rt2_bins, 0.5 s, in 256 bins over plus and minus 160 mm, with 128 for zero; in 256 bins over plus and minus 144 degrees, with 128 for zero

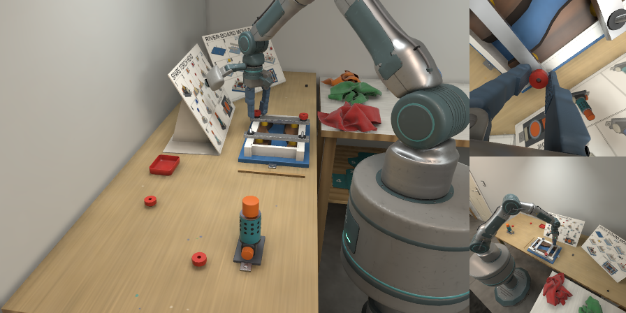R 459 -443 77, -1 1 -100, 84 55 0, 30. Base. Camera 355 831 598, 12 -87 -48, -99 -13 0

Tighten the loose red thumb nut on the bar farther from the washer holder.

0 127 115 128 128 128 71 255 128 128 128
